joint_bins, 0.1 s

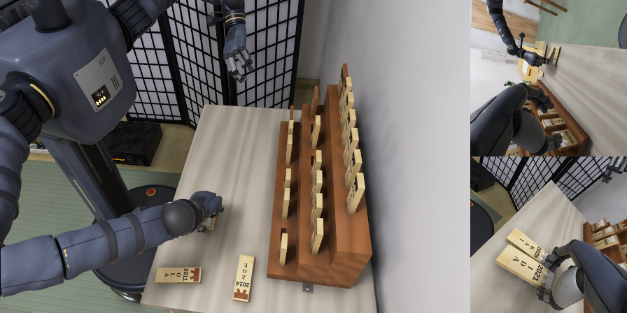R joints 92 53 -116 109 -63 38 112, 450 -133 840, 12 4 -99, -18 98 2, 30, tips 15 23 124, 23 68 125, 6 68 125, -10 40 60, -21 40 54. L joints 124 99 -117 130 114 -56 -81, 408 303 998, 54 -6 -84, 10 99 0, 44, tips 15 -17 124, 24 -76 125, 7 -76 125, -9 -40 66, -21 -39 59. Torso joints 658. Base. Camera 708 -489 1585, -27 60 -76, 93 36 -5

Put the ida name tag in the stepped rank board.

133 127 126 136 113 115 136 41 128 128 128 128 128 128 128 128 128 128 128 128 128 128 128 128 128 128 128 128 128 128 117 128 128 128 128 128 128 128 128 128 128 128 128 128 128 128 128 128 128 128
